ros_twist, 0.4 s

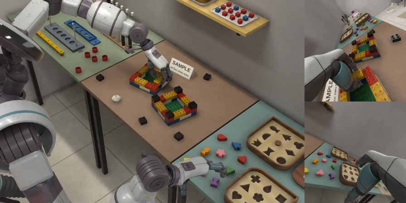R 599 -497 187, 37 -4 -93, 92 -11 37, 119, tips 21 -14 152, 30 130 154, 6 130 154. L 805 189 67, 10 3 -99, -44 90 -2, 26, tips 21 -34 153, 30 -80 154, 6 -80 155. Base. Camera 95 -1107 1281, 34 65 -68, 89 -46 -1

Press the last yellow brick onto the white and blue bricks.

right_twist: {linear: {x: 0.000, y: 0.000, z: 0.000}, angular: {x: 0.00, y: 0.00, z: 0.00}}
right_gripper: {position: 0.119}
right_thumb: {thumb_x: 0.000, thumb_y: 0.000, thumb_z: 0.000}
right_index: {index_x: 0.000, index_y: 0.000, index_z: 0.000}
right_middle: {middle_x: 0.000, middle_y: 0.000, middle_z: 0.000}
left_twist: {linear: {x: 0.004, y: 0.002, z: -0.024}, angular: {x: -0.08, y: 0.18, z: 0.00}}
left_gripper: {position: 0.011}
left_thumb: {thumb_x: 0.000, thumb_y: 0.000, thumb_z: 0.000}
left_index: {index_x: 0.000, index_y: 0.000, index_z: 0.000}
left_middle: {middle_x: 0.000, middle_y: 0.000, middle_z: 0.000}
cmd_vel: {linear: {x: 0.000, y: 0.000}, angular: {z: 0.000}}
